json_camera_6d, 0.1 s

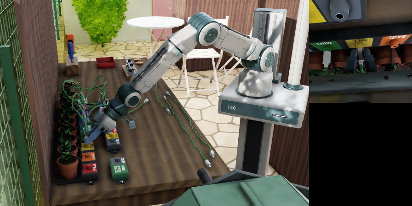R -242 132 1322, -68 72 14, 22 38 -90, 15. Base. Camera 699, 0 -92 -39
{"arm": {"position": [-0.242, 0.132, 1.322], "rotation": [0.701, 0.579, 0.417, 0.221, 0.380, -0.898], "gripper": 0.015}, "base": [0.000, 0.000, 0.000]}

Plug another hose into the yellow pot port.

{"arm": {"position": [-0.242, 0.133, 1.322], "rotation": [0.700, 0.579, 0.418, 0.221, 0.380, -0.898], "gripper": 0.029}, "base": [0.000, 0.000, 0.000]}
